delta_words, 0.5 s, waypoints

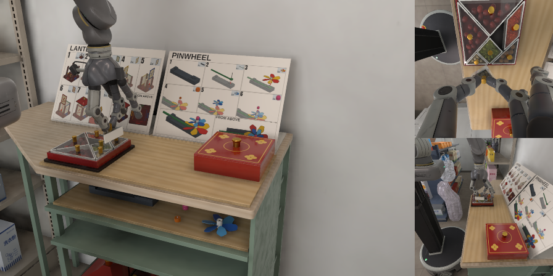R -269 348 983, 3 100 -1, 43 -1 90, 9, tips 0 -17 176, 30 105 172, 0 15 178, -30 95 177. Camera 480, 0 37 93, 100 0 0

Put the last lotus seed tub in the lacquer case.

R left 36 down 1 away 40 tipnear 2 ccw 54 close 9t500507498i500500500m500488496r500500500
